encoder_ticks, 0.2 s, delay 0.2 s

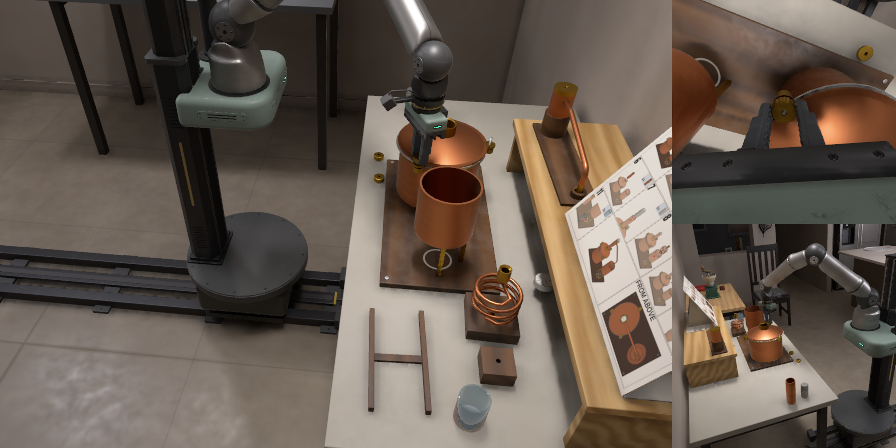R joints 7 45 -37 91 31 55 102, 521 -299 885, 0 0 -100, -41 91 0, 26. Torso joints 490. Base. Camera 431 -1342 1596, -7 74 -67, 99 10 1
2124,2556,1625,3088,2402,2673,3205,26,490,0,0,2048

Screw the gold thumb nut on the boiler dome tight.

2111,2563,1603,3087,2422,2680,3298,38,490,0,0,2048
